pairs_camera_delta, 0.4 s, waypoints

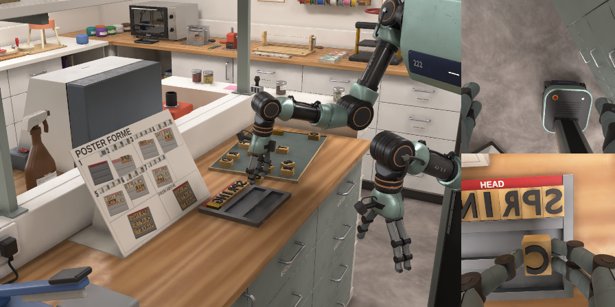R 78 73 1743, -11 91 41, 49 -31 82, 25, tips 0 -22 145, 12 20 146, -12 20 147. L 338 212 1270, 0 93 36, -41 -33 85, 126, tips 0 75 145, 12 -74 147, -12 -74 147. Base. Camera 760, 0 -93 -36

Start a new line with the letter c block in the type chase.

R: position x=-2 y=+1 z=+0 rotation rx=-0.1 ry=+0.0 rz=-0.1 grip=-15 thumb thumb_x=+0 thumb_y=+9 thumb_z=-3 index index_x=+0 index_y=-6 index_z=-2 middle middle_x=+0 middle_y=-8 middle_z=-2 | L: position x=-2 y=+1 z=+0 rotation rx=+0.0 ry=+0.1 rz=-0.1 | base forward=+0 left=+0 turn_left=+0.2
